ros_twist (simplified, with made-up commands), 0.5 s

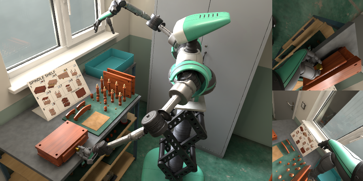R 556 -169 571, 0 0 -100, 100 0 0, 96, tips 15 -12 123, 21 106 124, 4 106 125, -13 107 122, -28 104 102. L 589 383 49, 92 -38 -7, 7 -3 100, 5, tips 7 -32 124, 25 -60 126, 6 -45 79, -10 -40 70, -21 -39 62. Base. Camera 164 1240 1112, 10 -82 -57, -99 -14 3

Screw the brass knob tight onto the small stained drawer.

right_twist: {linear: {x: 0.000, y: 0.000, z: 0.000}, angular: {x: 0.00, y: 0.00, z: 0.00}}
right_gripper: {position: 0.096}
right_thumb: {thumb_x: 0.000, thumb_y: 0.000, thumb_z: 0.000}
right_index: {index_x: 0.000, index_y: 0.000, index_z: 0.000}
right_middle: {middle_x: 0.000, middle_y: 0.000, middle_z: 0.000}
right_ring: {ring_x: 0.000, ring_y: 0.000, ring_z: 0.000}
right_little: {little_x: 0.000, little_y: 0.000, little_z: 0.000}
left_twist: {linear: {x: 0.000, y: 0.000, z: 0.000}, angular: {x: 0.00, y: 0.00, z: 0.00}}
left_gripper: {position: 0.006}
left_thumb: {thumb_x: -0.021, thumb_y: 0.032, thumb_z: 0.007}
left_index: {index_x: 0.020, index_y: -0.028, index_z: 0.010}
left_middle: {middle_x: 0.000, middle_y: 0.000, middle_z: 0.000}
left_ring: {ring_x: 0.000, ring_y: 0.000, ring_z: 0.000}
left_little: {little_x: 0.000, little_y: 0.000, little_z: 0.000}
cmd_vel: {linear: {x: 0.000, y: 0.000}, angular: {z: 0.000}}
